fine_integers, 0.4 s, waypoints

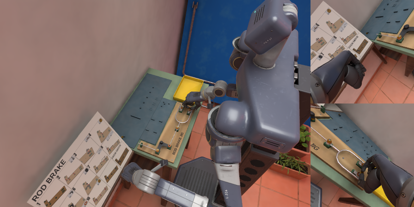R 264 -164 33, 10 0 -99, 99 11 10, 0, tips 18 35 106, 19 56 108, 6 45 63, -10 43 56, -22 42 51. L 361 338 66, 0 0 -100, -90 43 1, 0, tips 21 -44 80, 18 -47 124, 6 -44 74, -10 -40 66, -22 -39 60. Base. Camera 138 635 1005, 26 -59 -76, -92 -39 0
26420,-16441,3290,20396,22871,1088,10,1757,3513,10596,1892,5576,10795,622,4470,6276,-1043,4338,5555,-2196,4205,5057,36110,33825,6597,16733,-26547,-59,0,2099,-4433,8019,1767,-4700,12430,578,-4356,7428,-988,-4020,6625,-2222,-3853,5967,0,0,0

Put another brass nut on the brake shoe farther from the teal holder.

26426,-16387,2643,20394,22886,1087,0,1804,3947,10412,1940,5180,10581,624,4478,6278,-1066,4371,5532,-2154,4200,5055,36108,33821,6600,16730,-26542,-67,0,2088,-4407,8039,1756,-4765,12478,577,-4354,7417,-990,-4020,6615,-2193,-3853,5991,-22,-18,-5
